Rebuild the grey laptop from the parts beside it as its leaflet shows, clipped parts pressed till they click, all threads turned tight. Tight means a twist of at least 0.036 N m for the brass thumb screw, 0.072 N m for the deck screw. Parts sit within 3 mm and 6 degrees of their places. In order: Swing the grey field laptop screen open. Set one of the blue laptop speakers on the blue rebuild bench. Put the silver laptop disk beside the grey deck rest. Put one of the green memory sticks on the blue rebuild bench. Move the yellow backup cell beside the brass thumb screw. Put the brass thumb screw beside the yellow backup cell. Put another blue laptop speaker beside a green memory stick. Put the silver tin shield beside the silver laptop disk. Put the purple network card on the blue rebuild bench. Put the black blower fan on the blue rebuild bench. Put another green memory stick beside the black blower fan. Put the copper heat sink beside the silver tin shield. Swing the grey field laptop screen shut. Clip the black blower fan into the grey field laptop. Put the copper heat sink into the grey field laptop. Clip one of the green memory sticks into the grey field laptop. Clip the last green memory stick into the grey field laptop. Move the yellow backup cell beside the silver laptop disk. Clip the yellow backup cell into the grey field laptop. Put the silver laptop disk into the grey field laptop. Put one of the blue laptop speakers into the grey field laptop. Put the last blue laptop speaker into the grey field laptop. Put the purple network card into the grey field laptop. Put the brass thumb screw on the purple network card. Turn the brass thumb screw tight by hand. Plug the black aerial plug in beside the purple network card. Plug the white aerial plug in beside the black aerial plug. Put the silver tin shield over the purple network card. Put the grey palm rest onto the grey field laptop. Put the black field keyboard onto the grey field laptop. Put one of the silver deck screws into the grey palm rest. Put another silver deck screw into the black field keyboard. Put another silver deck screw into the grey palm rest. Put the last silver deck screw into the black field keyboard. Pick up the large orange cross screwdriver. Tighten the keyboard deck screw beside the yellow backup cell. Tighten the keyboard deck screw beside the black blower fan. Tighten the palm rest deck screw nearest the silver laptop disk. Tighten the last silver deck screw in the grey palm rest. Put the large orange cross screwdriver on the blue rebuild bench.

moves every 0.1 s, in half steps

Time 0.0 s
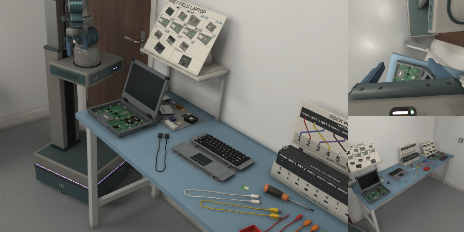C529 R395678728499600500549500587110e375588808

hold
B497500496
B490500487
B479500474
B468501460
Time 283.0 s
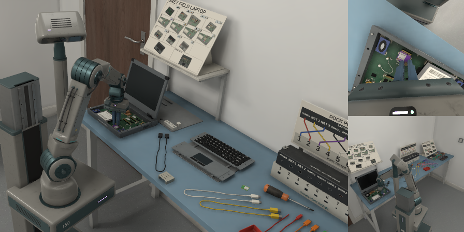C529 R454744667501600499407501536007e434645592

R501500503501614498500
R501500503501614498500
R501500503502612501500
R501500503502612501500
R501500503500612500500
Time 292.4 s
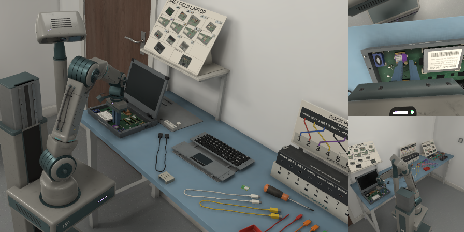C529 R454742667501600499436501577014e431644592

R499466502500526500497
R497472505500550500500
R496484507500568500500
R498494508500580500500
R498498508500586500500
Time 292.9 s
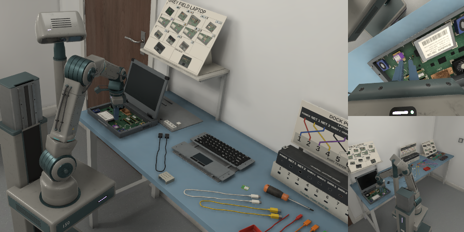C529 R454737668501600500480501598011e428643592

R498500508500588500500
R496500507500588500500
R496500507502588501500
R498500508502588501500
R498500508500588500500
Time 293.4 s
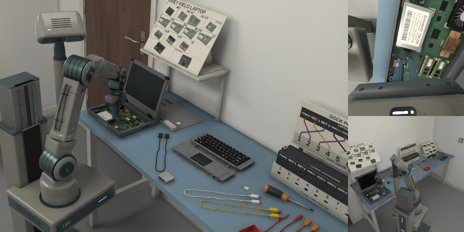C529 R453737670500600500557500582011e426643594

R498502508500584500500
R497508505500572500500
R498512503500554500500
R498516503500532500500
R499514502500516500500
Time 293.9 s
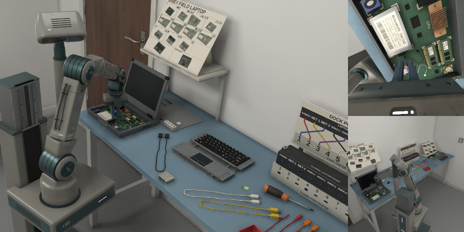C529 R453739672501600500593499538011e426644596

R500508500
hold
hold
R499508497
R497516496500498500500
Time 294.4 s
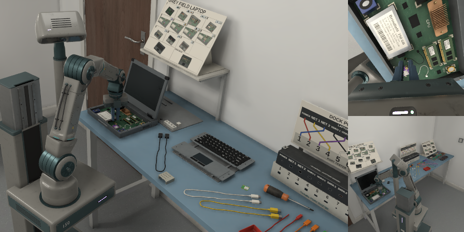C529 R453741672501600500593499536011e426644596

R497520496
R499520497500498500500
R501516498
R501510498
R500504500
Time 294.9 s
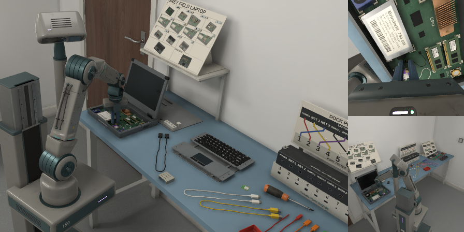C529 R452745671501600500593500537011e427645598

hold
R500500500500500500489
hold
hold
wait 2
R500494500
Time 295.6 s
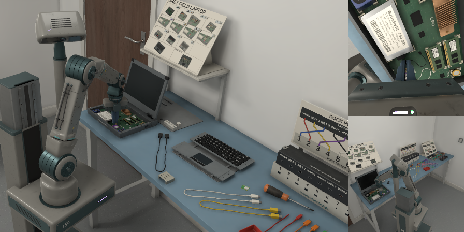C529 R452745671501600500593500537002e427645598

R500486500
R498482499
R498484499
R500490500
hold
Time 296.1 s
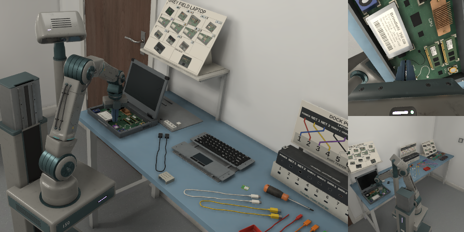C529 R452742671501600500593500537002e426644596

hold
hold
R508500486500480500500
R517500473500462500500
R522498464501456498500
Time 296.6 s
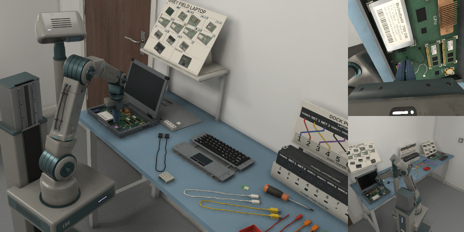C529 R455742667501600500585500553002e426644595

R520498468498460499500
R512498479498474499500
hold
hold
hold
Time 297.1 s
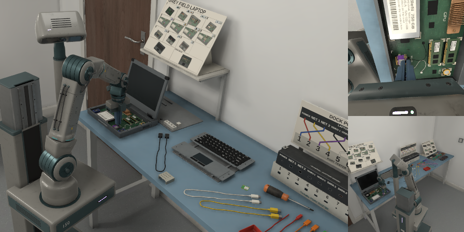C529 R457742664501600499576500565002e426643592

R500506500
R500510500
R500510500
R500508500
hold
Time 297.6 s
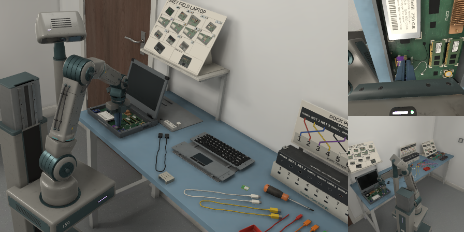C529 R457744664501600499576500565002e427643593

hold
hold
R500504500
R500508500
R500512500
R500516500
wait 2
R500506500
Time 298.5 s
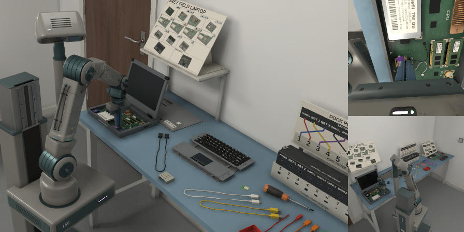C529 R457744664501600499576499565002e427643593

R500500500
R500498500
hold
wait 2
R500500500500500500510
R500500500500500500507
